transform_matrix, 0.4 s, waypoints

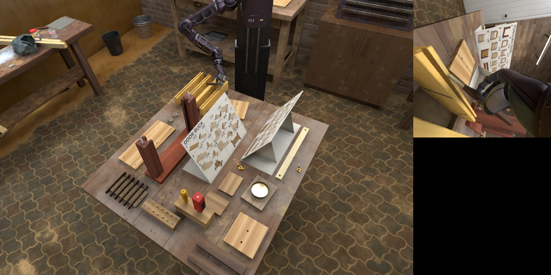R 348 -239 127, 58 -39 -71, 63 77 9, 8, tips 9 30 103, 21 49 104, 1 52 105, -8 34 48, -16 30 49. Base. Camera 1727 -124 1232, -63 -11 -77, -8 99 -8
matrix: -0.520 0.626 0.581 0.348 0.498 0.775 -0.389 -0.239 -0.694 0.086 -0.715 0.127; gripper: 0.008; thumb: 0.009 0.030 0.103; index: 0.021 0.049 0.104; middle: 0.001 0.052 0.105; ring: -0.008 0.034 0.048; little: -0.016 0.030 0.049
base: 0.000 0.000 0.000

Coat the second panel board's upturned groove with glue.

matrix: -0.519 0.626 0.582 0.413 0.497 0.775 -0.390 -0.277 -0.695 0.087 -0.714 0.127; gripper: 0.000; thumb: 0.015 0.060 0.086; index: 0.017 0.034 0.097; middle: 0.004 0.036 0.096; little: -0.016 0.031 0.048
